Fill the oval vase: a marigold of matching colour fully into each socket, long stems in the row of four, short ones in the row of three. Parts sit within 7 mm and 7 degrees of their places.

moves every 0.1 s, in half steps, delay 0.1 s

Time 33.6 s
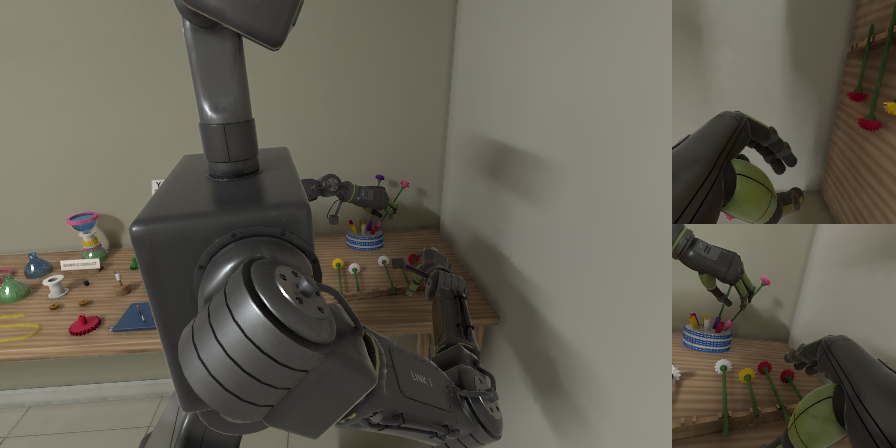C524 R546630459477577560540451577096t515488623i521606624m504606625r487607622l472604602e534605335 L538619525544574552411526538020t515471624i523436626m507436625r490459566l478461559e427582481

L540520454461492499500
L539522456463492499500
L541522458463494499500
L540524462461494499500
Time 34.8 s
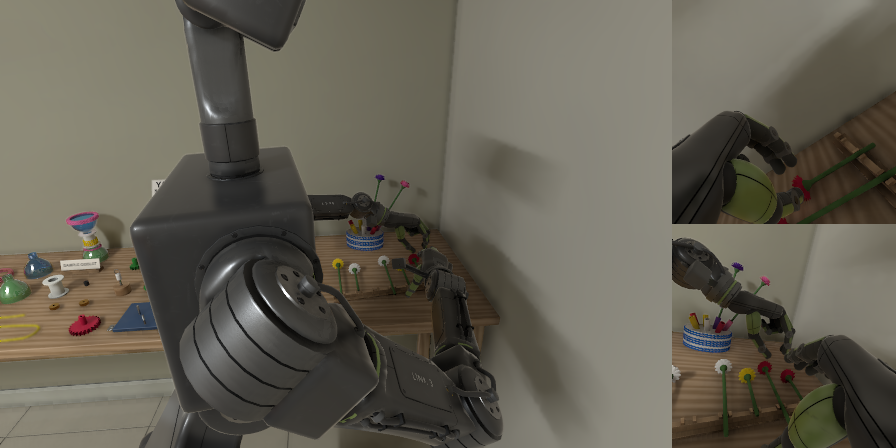C524 R546630459477577560540451577096t515488623i521606624m504606625r487607622l472604602e534605335 L559637505542590490409542497020t515471624i523436626m507436625r490459566l478461559e447591484

L499502494
hold
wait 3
L498498500
hold
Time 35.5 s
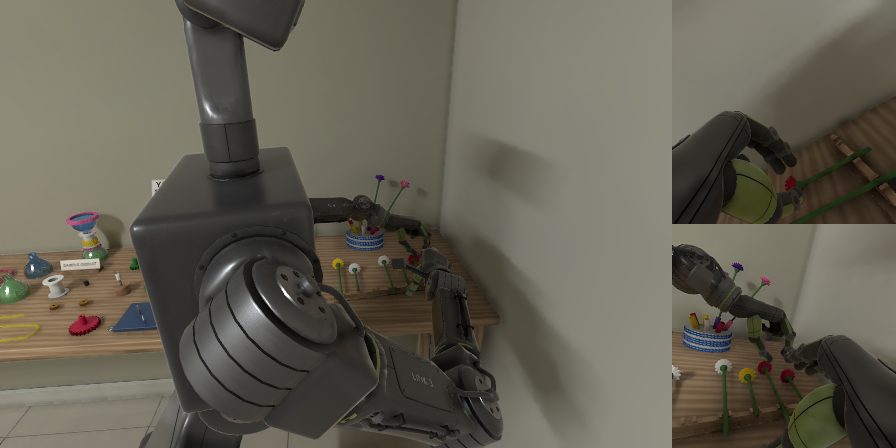C524 R546630459477577560540451577096t515488623i521606624m504606625r487607622l472604602e534605335 L559637504542590488409542496020t515471624i523436626m507436625r490459566l478461559e448592483

hold
L499508498t500497500i500503500m500503500
L497522495t500496499i500503499m500502499
L494538492t500496499m500502499r500500498l500500498
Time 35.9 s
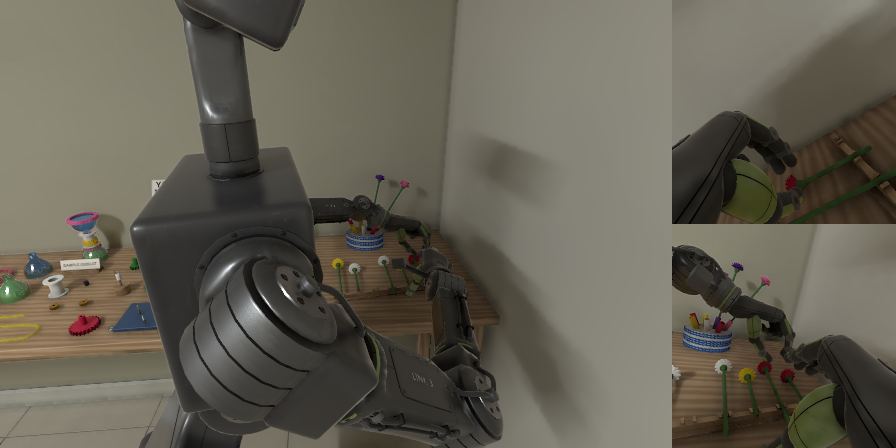C524 R546630459477577560540451577096t515488623i521606624m504606625r487607622l472604602e534605335 L559638505542590488409542496019t515470624i523436626m507436625r490459566l478461559e448593483

L494548492t500499500i500501500r500501500l501500500
L496548491498500500500t500499500i500501500m500501500r500500499l501500499
L500540492t500499500r500500499l500500499
L504526493r500499498l500500498
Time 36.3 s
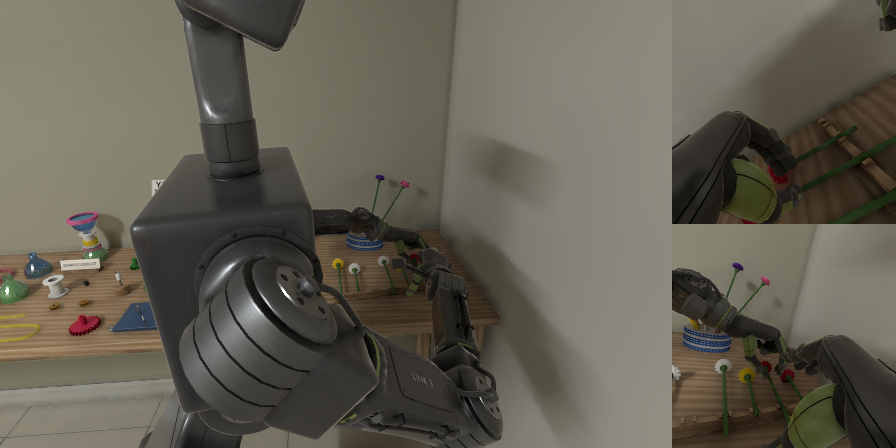C524 R546630459477577560540451577096t515488623i521606624m504606625r487607622l472604602e534605335 L558648503542590488409542496014t515467624i523439625m507438625r490460565l479461559e450599479

L503514495r500500501l500500501
L503504497t500499500r500500501l500500501
L500500498t500497501i500503501m500504501r500500502l500500502
hold
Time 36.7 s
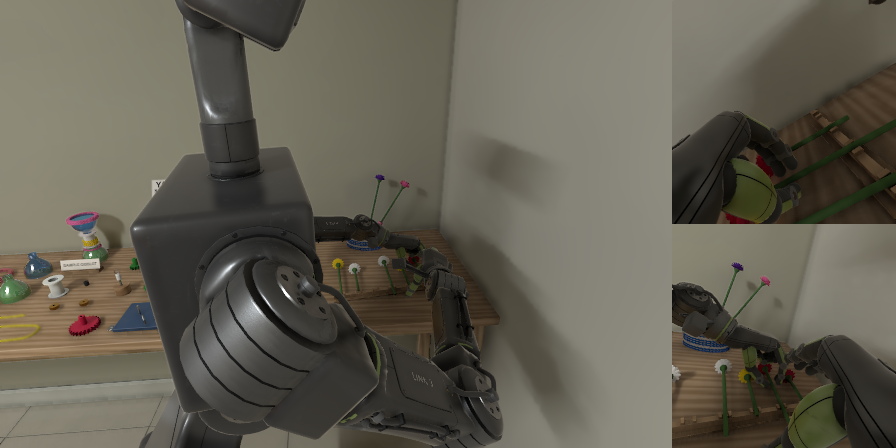C524 R546630459477577560540451577096t515488623i521606624m504606625r487607622l472604602e534605335 L559653503543590487410542496012t515466624i523439625m507439625r490460565l479461558e452602477

Lt499496500i500505500m500505500
Lt499495500i500507500m500506500
Lt500495500i500506500m500506500
Lt500498499i500502499m499501499
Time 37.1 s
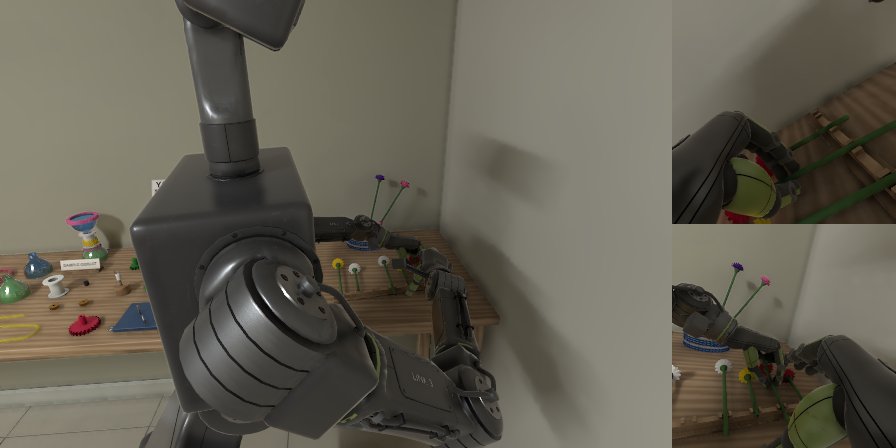C524 R546630459477577560540451577096t515488623i521606624m504606625r487607622l472604602e534605335 L559653503543590487410542495003t515463625i524445626m507444626r490459566l479461559e452602477

Lt501496498m499501498r500500499l500500499
L499496498r500500498l500500498
L498484500502500500500r500500497
L493468502504500499500t500496499l501500498
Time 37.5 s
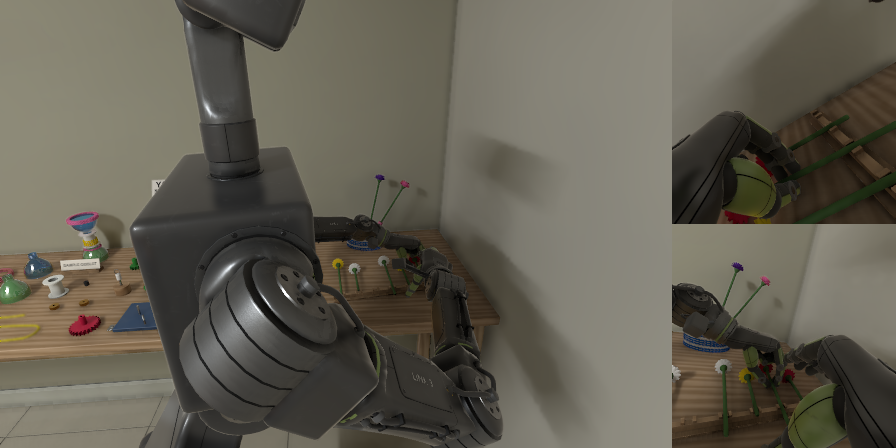C524 R546630459477577560540451577096t515488623i521606624m504606625r487607622l472604602e534605335 L559653503542590488409542496003t515463624i524444626m506444625r490459564l478461558e452601477

L486446507510500500500e475470521
L476428513518502502500
L464414522524504502500
L454412530529504501500
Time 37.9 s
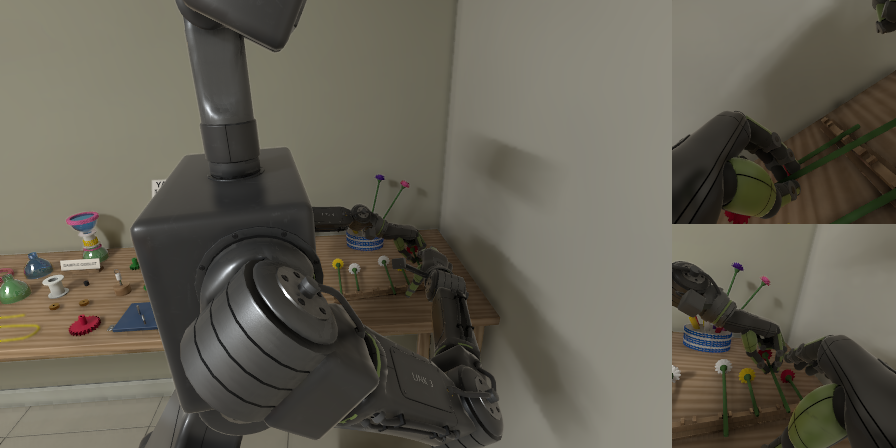C524 R546630459477577560540451577096t515488623i521606624m504606625r487607622l472604602e534605335 L556643505542591494409542499003t515463624i524444626m506444625r491459563l479461557e446594481

L447416535529502501500
L441424541529498501500e444456501
L435430548529496501500e442480486
L430438553527494500500
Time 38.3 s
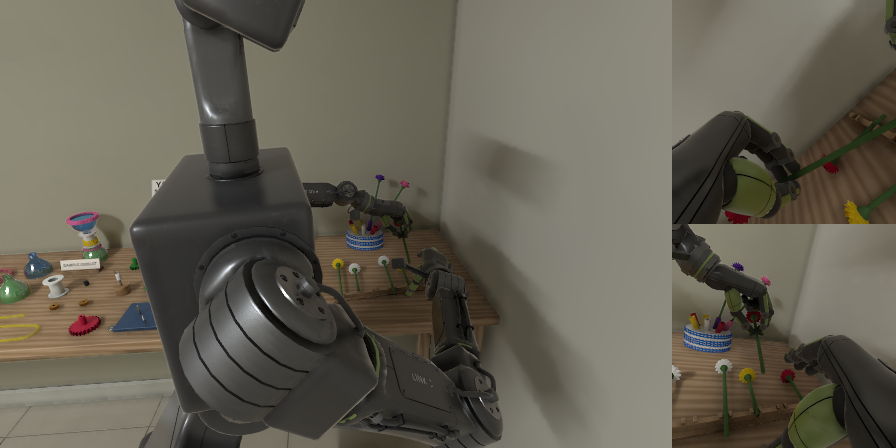C524 R546630459477577560540451577096t515488623i521606624m504606625r487607622l472604602e534605335 L543624515541590516409540509003t515463624i524444626m506444625r491459563l479461557e431579484

L427444557527492498500
L424448558527490498500
L424452560527486498500
L425456562527484498500e467524465
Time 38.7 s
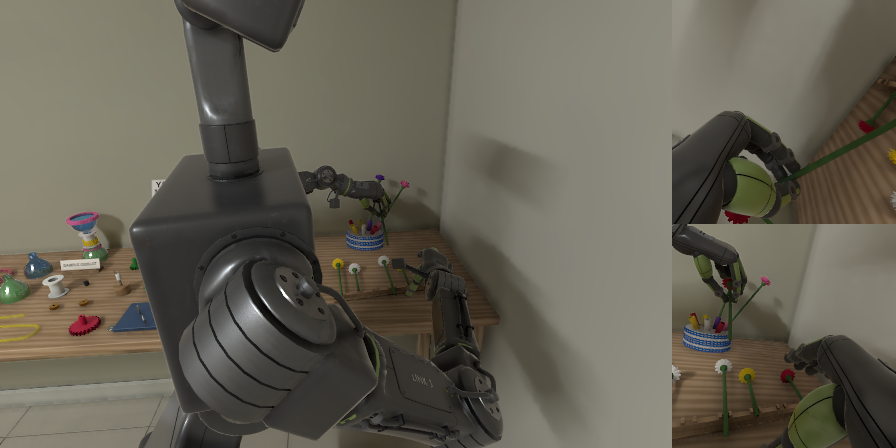C524 R546630459477577560540451577096t515488623i521606624m504606625r487607622l472604602e534605335 L530613526540585533408538512003t515463624i524444626m506444625r491459563l479461557e422580479

L427462565527482498500e476536463
L429468563530480497500
L434474562530478497500
L438478561529476499500
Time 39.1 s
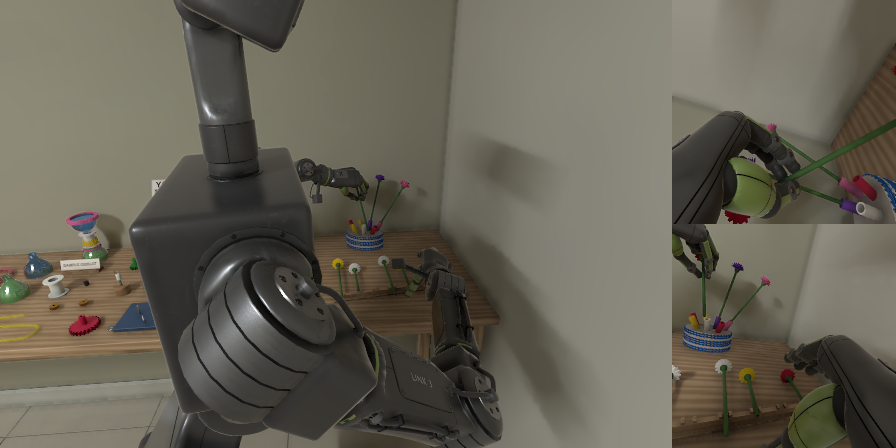C524 R546630459477577560540451577096t515488623i521606624m504606625r487607622l472604602e534605335 L512604543534574558408538507003t515463624i524444626m506444625r491459563l479461557e415587470

L445482559529474499500
L453488552527472498500
L460496546527470500500
L469502542526470502500
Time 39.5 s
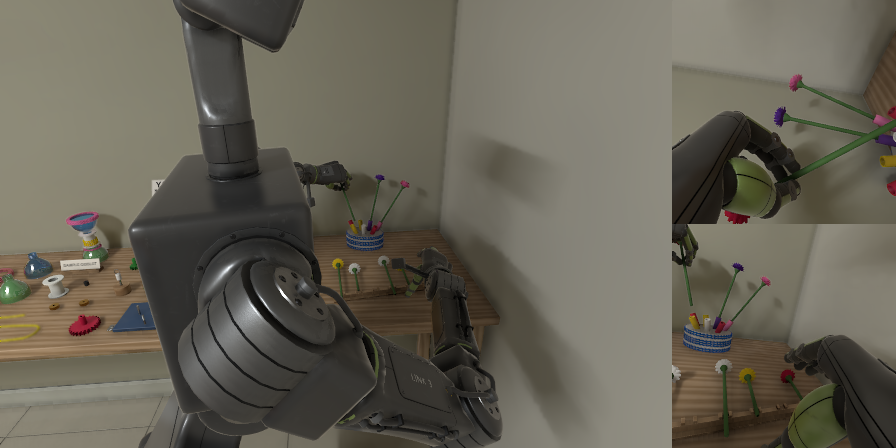C524 R546630459477577560540451577096t515488623i521606624m504606625r487607622l472604602e534605335 L501601555523562575408538498003t515463624i524444626m506444625r491459563l479461557e414591467

L477506538524470502500
L484510533522470501500
L491514529520474503500
L496518524518478502500e578560473
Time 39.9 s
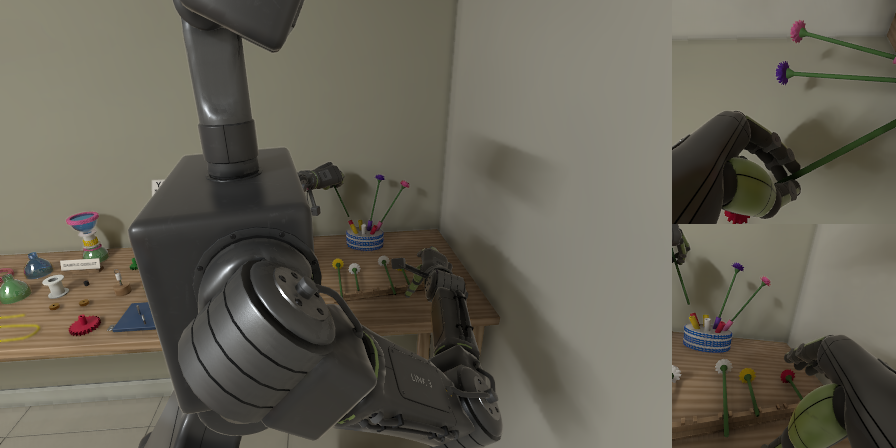C524 R546630459477577560540451577096t515488623i521606624m504606625r487607622l472604602e534605335 L494602564505547588409539484003t515463624i524444626m506444625r491459563l479461557e425606461

L498516516512486501500e564544480
L500512508506492501500
hold
L498498500
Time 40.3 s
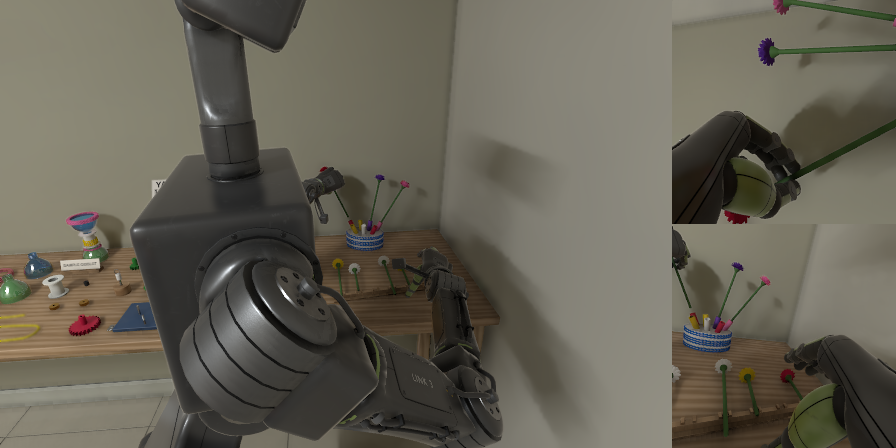C524 R546630459477577560540451577096t515488623i521606624m504606625r487607622l472604602e534605335 L494606568493539592411539477003t515463624i524444626m506444625r491459563l479461557e438615457

hold
hold
L503504495502500500500
L506510491e522514487
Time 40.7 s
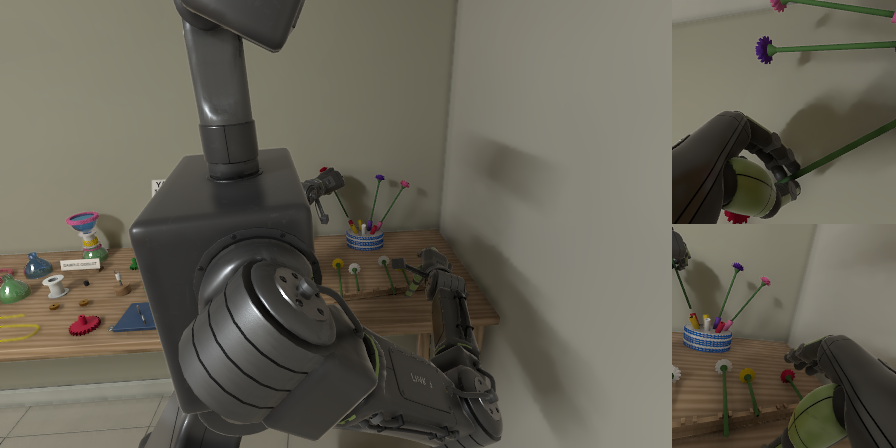C524 R546630459477577560540451577096t515488623i521606624m504606625r487607622l472604602e534605335 L494606568493539592411539477003t515463624i524444626m506444625r491459563l479461557e439615457

L506514491502498500500e524516485
L506510493e519510490
L503506495e514506495
L501502496e511504496
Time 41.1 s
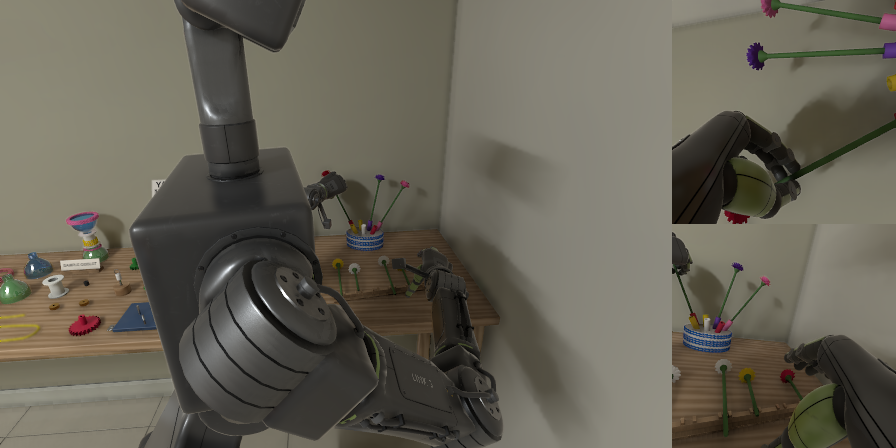C524 R546630459477577560540451577096t515488623i521606624m504606625r487607622l472604602e534605335 L496609567492538592411539477003t515463624i524444626m506444625r491459563l479461557e443618454

Le506502499
L499498498
hold
hold
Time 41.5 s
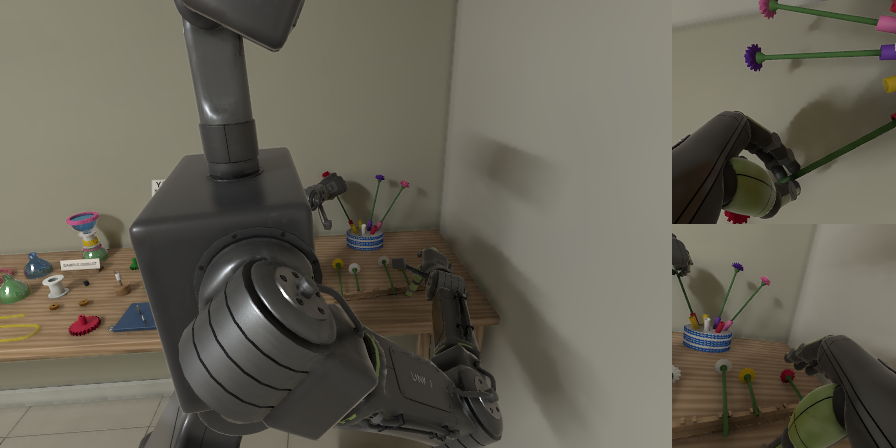C524 R546630459477577560540451577096t515488623i521606624m504606625r487607622l472604602e534605335 L496610567492538592411539476003t515463624i524444626m506444625r491459563l479461557e444619453

hold
hold
L503504497498502500500
L507510498t500497499i499502499m500501500e510502500
L509516498496502501500e519506498
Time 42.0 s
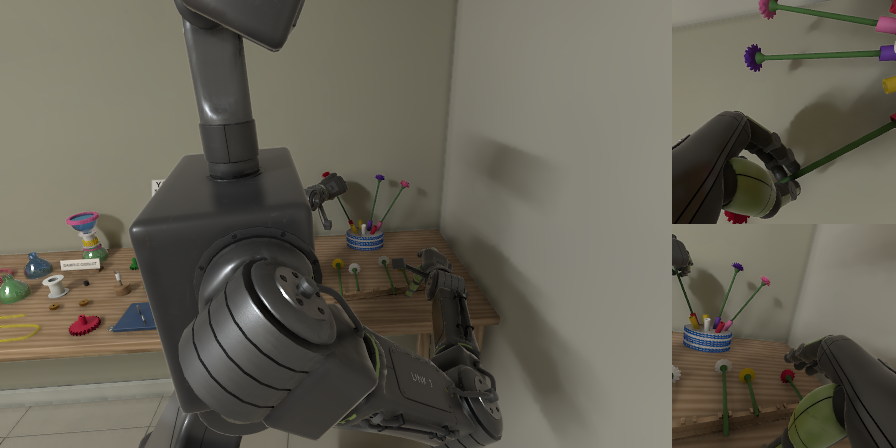C524 R546630459477577560540451577096t515488623i521606624m504606625r487607622l472604602e534605335 L496611567493539592411539477003t515463624i524444626m506444625r491459563l479461557e445619453

L509520496
L508516494t500498499
L506512493498500500500i500501500
L503506495t500499500m500501500
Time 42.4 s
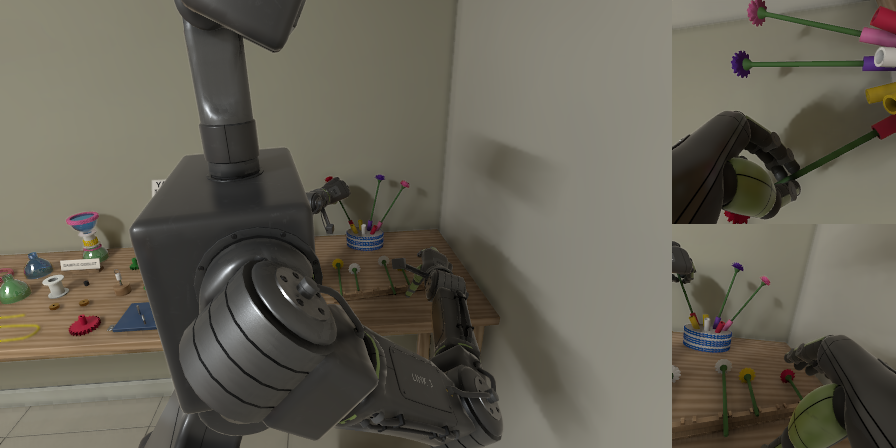C524 R546630459477577560540451577096t515488623i521606624m504606625r487607622l472604602e534605335 L498615567493540591410538477004t515463624i523444625m506444626r491459563l479461557e447620452

L501502496t500501500i500499500m500499500
Lt500503500i500497500m500496500
Lt500505500i500494500m500494500
Lt500506500i500493500m500492500r500500502l500500501
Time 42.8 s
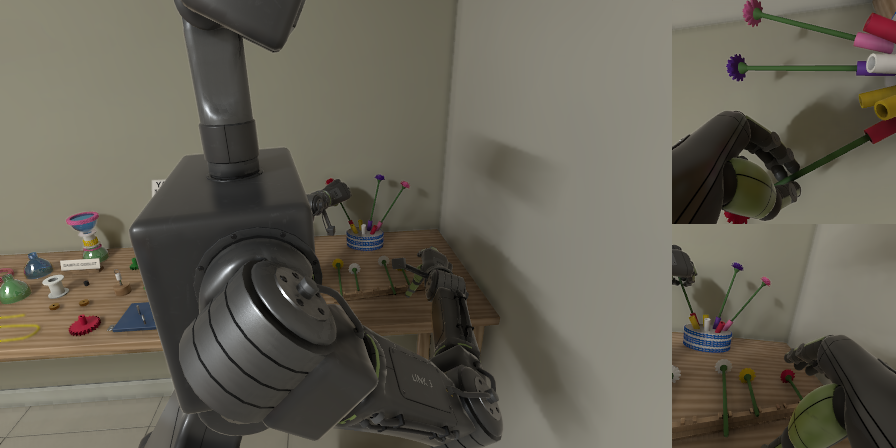C524 R546630459477577560540451577096t515488623i521606624m504606625r487607622l472604602e534605335 L499616567493541591411538476008t515465624i523442626m506442626r491459563l479461557e448620452

Lm500495500l500500502
Li500497500
Lr500500502l500500502
hold
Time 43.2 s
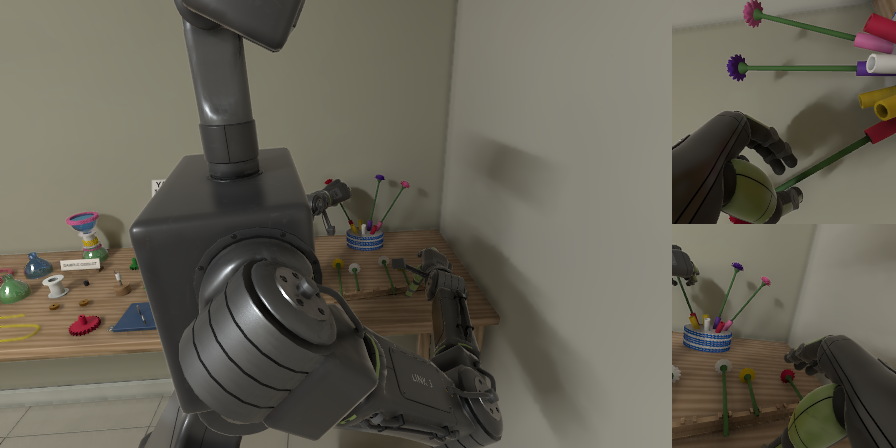C524 R546630459477577560540451577096t515488623i521606624m504606625r487607622l472604602e534605335 L499616567493541591411538476019t515470624i523436626m506436626r491459565l479461558e448620452

hold
hold
L498494489500502500500
L499492479498502500500
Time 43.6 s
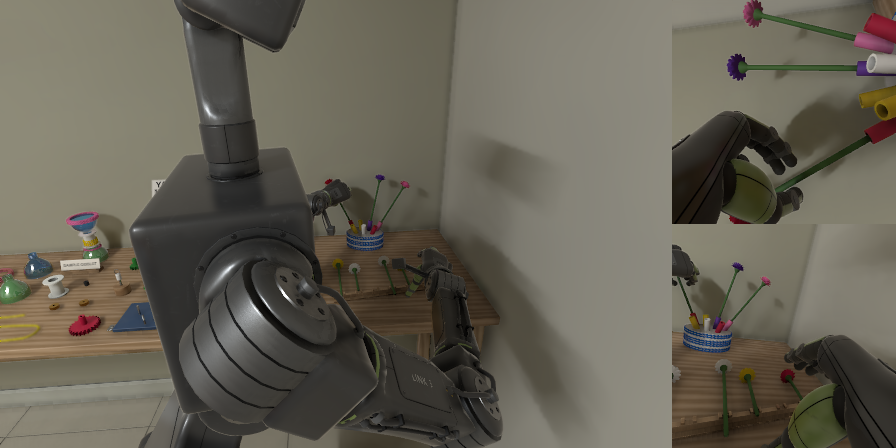C524 R546630459477577560540451577096t515488623i521606624m504606625r487607622l472604602e534605335 L499616567494541591410538476019t515470624i523436626m506436626r491460566l479461559e447621452

L498490467492506498500
L498490456486510497500
L495492452478514497500
L493492453474518496500e445480507
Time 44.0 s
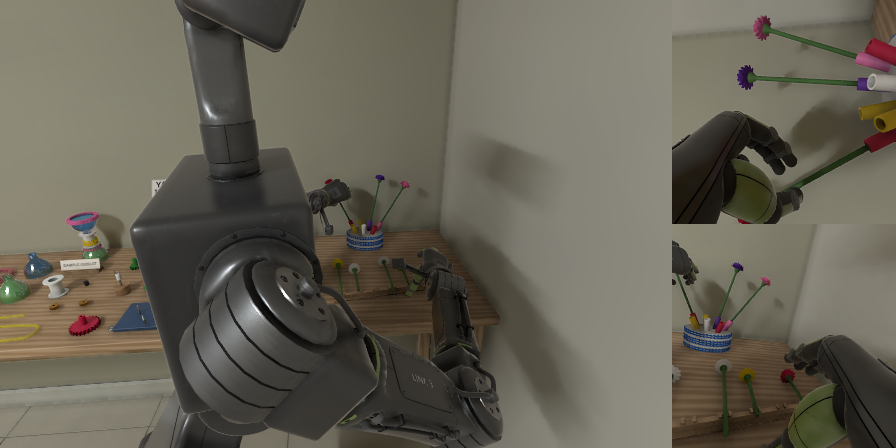C524 R546630459477577560540451577096t515488623i521606624m504606625r487607622l472604602e534605335 L499615559499548588410538479020t515470624i523436626m506436626r491460566l479461559e443621449

L491494453470520495500
L491500451468522495500
L492502447468522495500
L491506444470520497500
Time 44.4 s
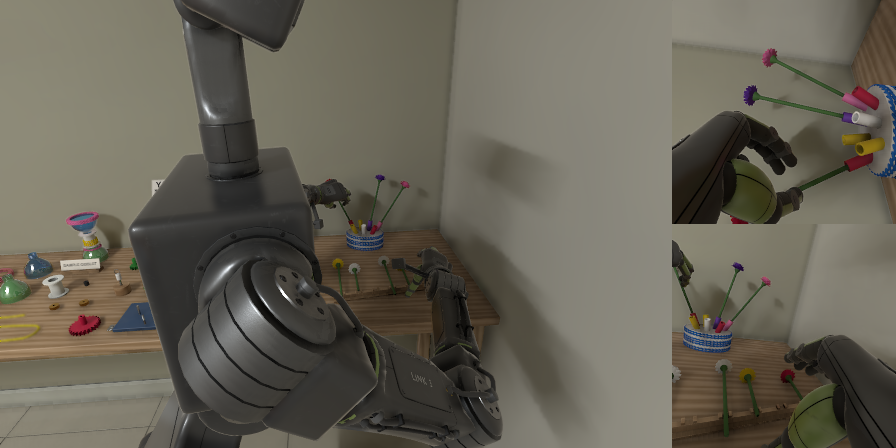C524 R546630459477577560540451577096t515488623i521606624m504606625r487607622l472604602e534605335 L499615550512564576409537484020t515470624i523436626m506436626r491460566l479461559e434617450

L489510442470520497500e459480498
L490514440468520495500e464482497
L492516438468520495500
L493518437468518496500
